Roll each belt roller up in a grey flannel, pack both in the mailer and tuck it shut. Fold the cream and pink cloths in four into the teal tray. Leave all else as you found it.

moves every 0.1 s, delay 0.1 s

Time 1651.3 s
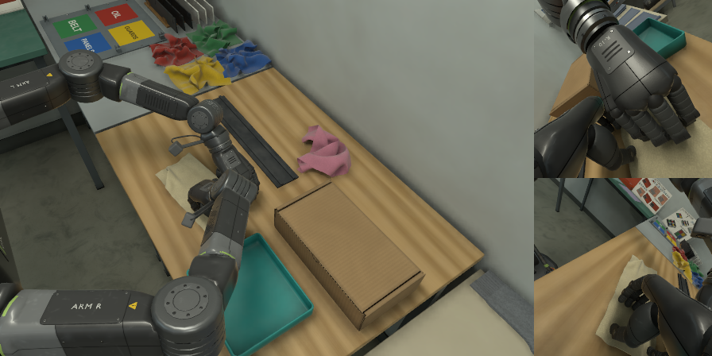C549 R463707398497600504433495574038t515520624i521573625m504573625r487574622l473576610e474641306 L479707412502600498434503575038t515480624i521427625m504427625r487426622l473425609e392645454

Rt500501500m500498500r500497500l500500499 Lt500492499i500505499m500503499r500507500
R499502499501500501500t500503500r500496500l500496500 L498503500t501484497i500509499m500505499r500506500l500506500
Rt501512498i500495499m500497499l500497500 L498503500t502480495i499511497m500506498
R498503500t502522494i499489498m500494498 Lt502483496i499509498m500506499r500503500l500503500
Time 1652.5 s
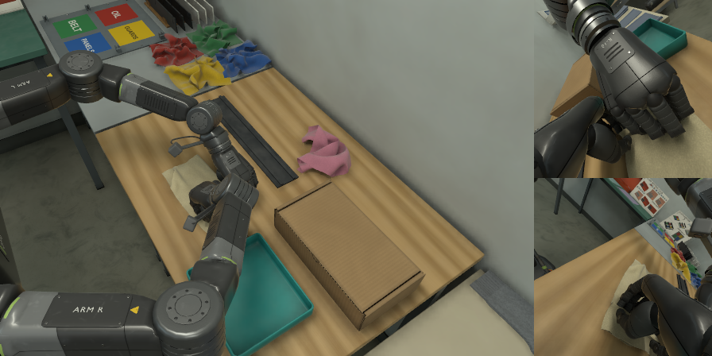C549 R462708398495600506434492574000t516545620i520559623m504560623r487560622l473562610e474643305 L479708412503600497433505574009t516463622i521439624m504438624r488441622l473439609e391646455

Rt499496502
Rt499495503i500500501m500500501r500498500l500498500 Lr500501500l500501500
Rt499494503i501501501m500501501 Lt500498500r500501500l500501500
Rt499493503i501502501 L498504501500500500500t500499500i500502500
Ri500501501r500498500l499498500 Lt500500501r500501500l500501500
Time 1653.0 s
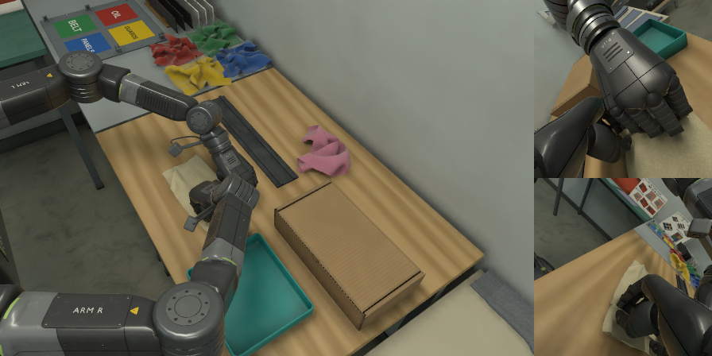C549 R462708398494600507434491574000t516543621i521559624m504559624r487557622l473559610e474643305 L479708412503600496433505574008t516463622i521440624m504439624r488442622l473440609e391646455

Rt499492503 Lt500501500i500501500m500501500r500501500
Rt499491503i500502501 Lt500502501l500501500
Lr500501500
R500503498r500501500l500501500 Lt500497500i500503500m500502500
R500503498500500500500t499492503i500500501m500500501r500504500l500504500 L498504501t501492498i500506499m500503499
Rt499495502m500501500r501500500l501500500 L498503501t502484494i500510497m500506498l500501500
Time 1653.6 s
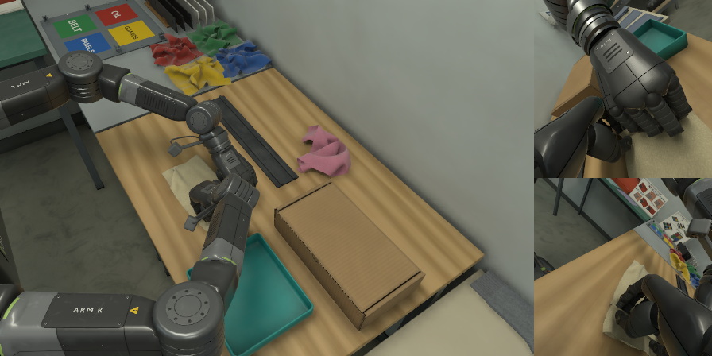C549 R462708398494600506434491574002t516542621i521559625m504559624r487556622l472558610e474643305 L479708412504600496433505574008t515463623i521440625m504440625r488444622l473441609e391646455

R499502499t500501500i500497499m500499500r500498500l500499500 Lt502479491i499513495m500507497r500501500l500502500
R499502499500499500500t501510497i500492497m500496499l500497500 L498503501t503476489i499514494m500507497r500502500
Rt502516493i500489495m500494498 L498502501500500500500i499513495m500506498
Rt502521490i499486494m501493497r500498499 Lt504479490
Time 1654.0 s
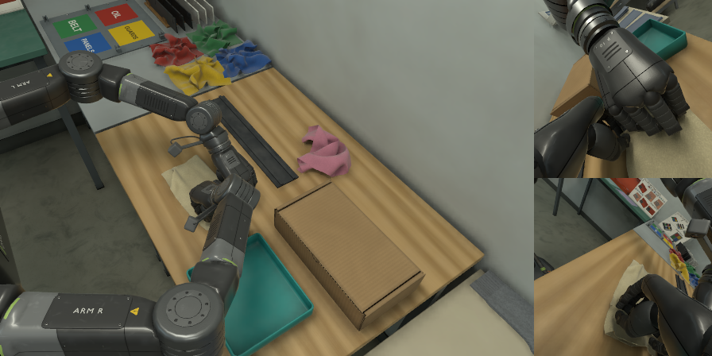C549 R463708398494600507433491574000t516544621i521557625m504558624r487556622l472557610e474644305 L479708412503600496433505574000t515458621i520443624m504443624r488445622l473443609e391646455

R499502499500500500500t503522489i499485494m501493497l500499500 Lt504478490i500514495m501507498r500501500l500501500
L499502501500501500500t504478489i500515495m501507497r500501500l500502500
Rm500493497l500499500 Lt504477489m501508497r500502500
Rt503522489i499484494r500498500l500498500 L498502500500500500500i498516494l500502500
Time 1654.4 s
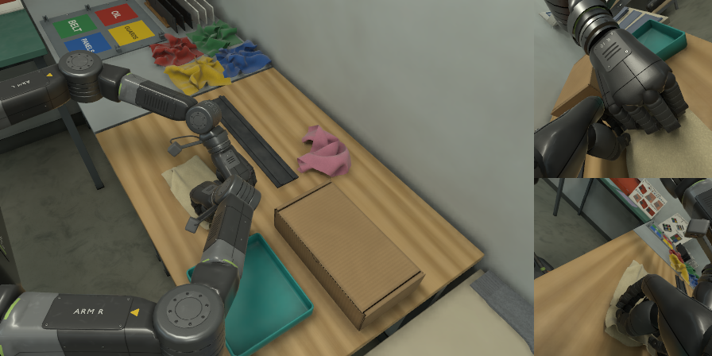C549 R463708398494600508433490574000t516545621i521558625m504557624r487554621l472556610e474644305 L479708412504600496434506575000t516458622i522444624m504443624r488446622l473445609e391646455

Rm500492497 Lm500508497r500502500
R498502499500500500500i499483493 L498503501t503475488
Lm500508496l500501500
Rt503523488r501498500 Li499516493r500501500
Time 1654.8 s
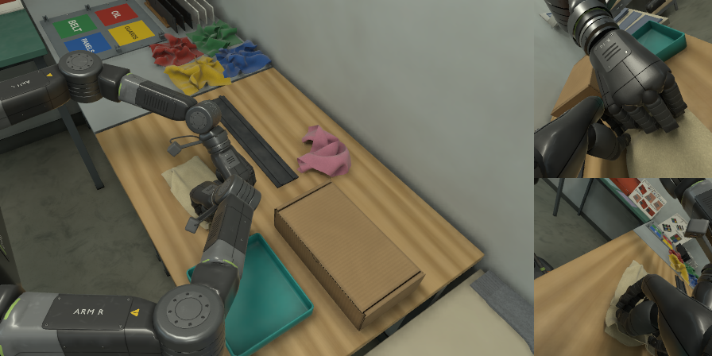C549 R463708398494599508433490574000t516545621i521557625m504556624r487553622l472554610e474644304 L479708412504600495434506575000t515458622i521444625m504444625r488448622l473446609e390646456

Rl500499500 Li499517493m501509496
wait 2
R498501499m501492497 L499502501l499501500
R498498500499500500500 L498499501
R497493500 L498494501
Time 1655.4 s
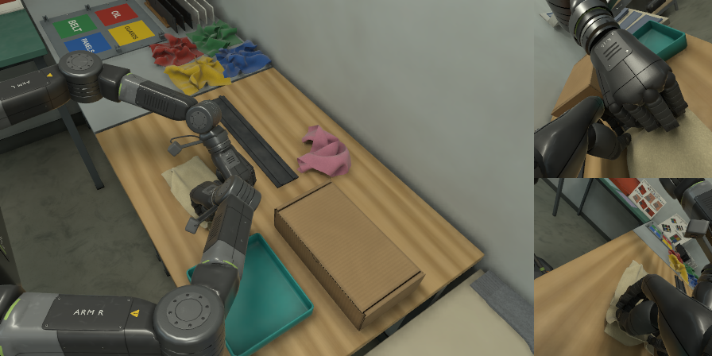C549 R463707398493599508434490574000t516545621i521557625m504556625r488552622l473553610e474644304 L479707412504600495434506575000t516458622i524444625m505444625r488449622l472447609e390646456

R497487500499500500500i499482493 L498488502t503474487
R496482500498501499500 L498482502501500500500r500501500
R495478502 L497478504
R493476504498500499500 L495475506501500501500
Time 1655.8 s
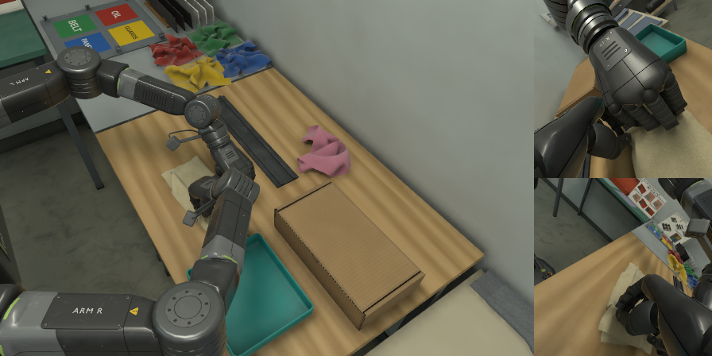C549 R462701398494600506434492575000t516545622i521557625m504555625r488552622l473553610e474640304 L478702413503600496434505575000t517458622i524444625m505445625r488450622l472448609e390642457

R492473506l500499500e499482507 L493472508e495482505
R491472508499500499500t503524488 L493471509
R491475507499500499500 L493475508
R492481506499500499500m500492496 L494481506501500500500
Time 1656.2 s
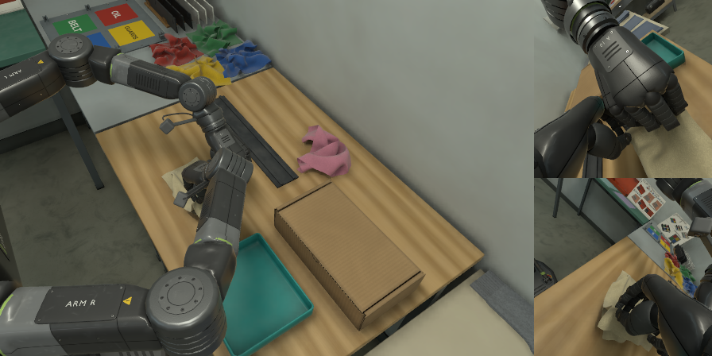C549 R459691401496600504434494575000t516545622i521557626m504555625r488552622l473552610e473633307 L476691416502600497434504575000t517458622i524444625m505445625r488450622l472448609e387636459

R495489503i498481492r500498500 L497489504
L499495502
Ri500481492
hold
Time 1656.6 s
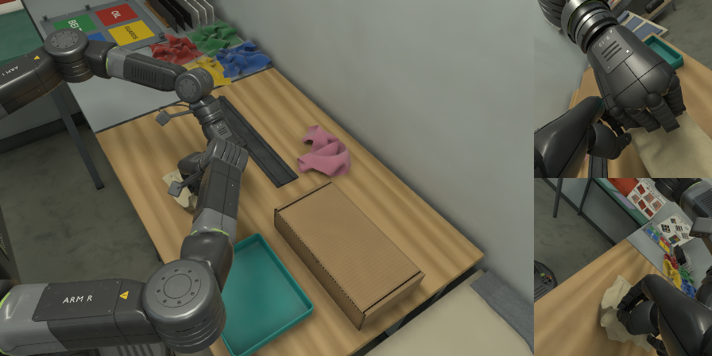C549 R459688402496600504434495575000t514546622i518558626m503555625r488551622l473552610e473632308 L475688417502600498434503575000t517458622i524444625m505445625r488450622l472448609e386634460

hold
Rt503524487
Rm501491496l500499500
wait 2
R495499498500501499500r500498499 L497498498500501501500
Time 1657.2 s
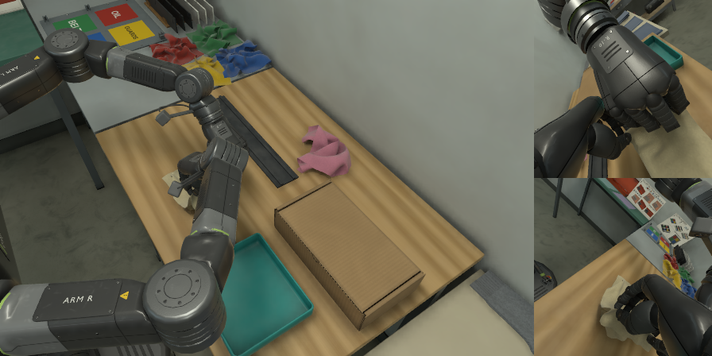C549 R459688402496600504434494575000t516546622i523556626m504555625r488551623l473552610e473632308 L475688417502600498434503575000t517458622i524444625m505445625r488450622l472448609e386634460

R491498496501503498500 L493497495499503502500
R487497493502505497500 L490495491499505503500
R484496492502506497500 L487495489499506503500
R483496491502506497500 L486495487499506503500
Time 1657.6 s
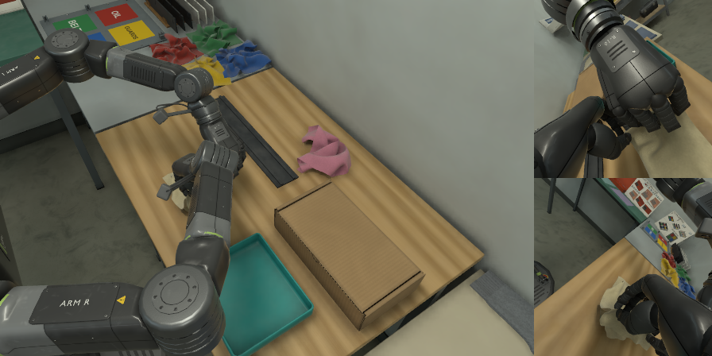C549 R454687400500600506438495579000t516546622i524556625m504554625r487551622l473551610e473629303 L471687413498600497439501579000t517458622i524444625m505445625r488450622l472448609e386634460

R484497492502506497500e497486489 L487496488498506504500
R486497494502505498500 L489496490498505503500
R489497495502504498500 L492497493499504502500
R493499497 L494499496
